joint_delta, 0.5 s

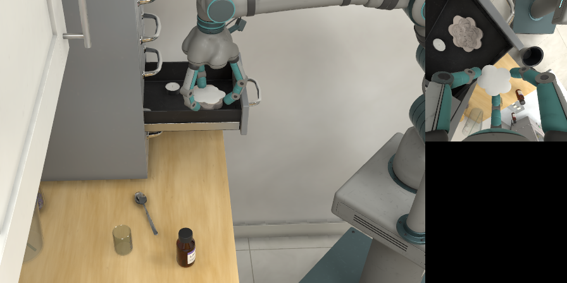R joints -50 12 6 76 -1 86 -101, 431 379 255, 2 0 -100, -88 48 -2, 71, tips 0 -48 179, 39 22 179, -39 22 179. Camera -288 1202 1092, 48 -57 -67, -75 -66 2

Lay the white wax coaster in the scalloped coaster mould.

R591522496474512514609485t500504499i495497499m505497499
